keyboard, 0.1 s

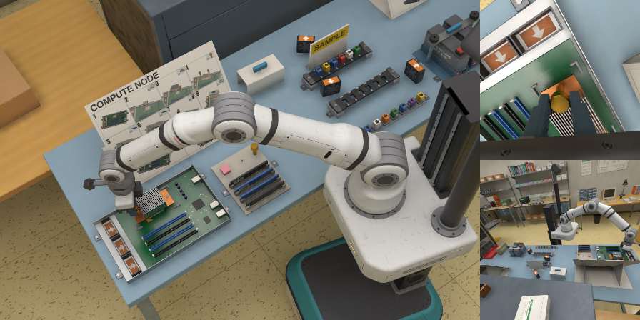R -401 1486 798, 0 100 -1, -12 1 99, 23. Base. Camera 1558, -5 84 54, 100 6 0

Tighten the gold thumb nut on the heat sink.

> x6
